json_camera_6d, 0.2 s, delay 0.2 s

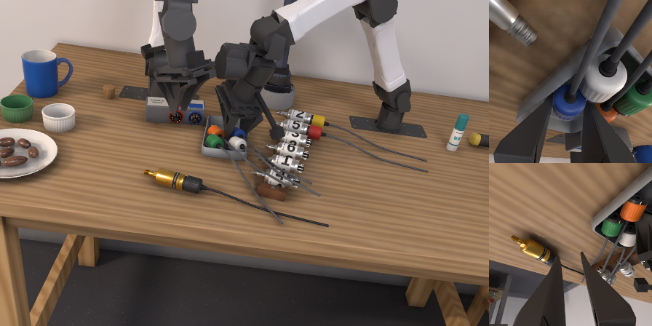R -137 -115 1097, 16 93 33, 66 -35 66, 25. L -22 -63 1218, -40 59 70, -85 5 -53, 37. Camera 637, 13 -83 -55
{"right": {"position": [-0.137, -0.115, 1.097], "rotation": [-0.731, -0.110, 0.673, 0.663, -0.347, 0.663], "gripper": 0.025}, "left": {"position": [-0.022, -0.063, 1.218], "rotation": [0.350, 0.806, -0.477, -0.845, 0.053, -0.532], "gripper": 0.037}}

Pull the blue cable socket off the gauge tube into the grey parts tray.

{"right": {"position": [-0.137, -0.115, 1.097], "rotation": [-0.732, -0.109, 0.673, 0.662, -0.347, 0.664], "gripper": 0.025}, "left": {"position": [-0.020, -0.077, 1.209], "rotation": [0.353, 0.806, -0.475, -0.847, 0.061, -0.527], "gripper": 0.037}}
